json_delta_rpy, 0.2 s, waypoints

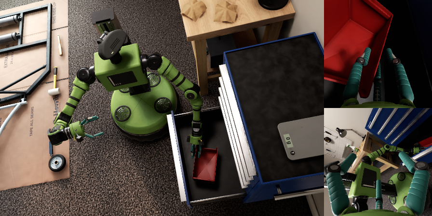R 442 -109 928, -22 96 -16, 91 14 -39, 102. L 539 330 266, 81 -26 -53, 27 -63 73, 42. Camera 1039 357 2238, -42 -9 -90, 15 98 -17

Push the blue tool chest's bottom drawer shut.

{"right": {"position": {"x": -0.2, "y": -0.1, "z": 0.1}}, "left": {"position": {"x": -0.5, "y": 2.2, "z": 25.0}, "rotation": {"roll": 0.0, "pitch": 0.0, "yaw": 0.1}}}
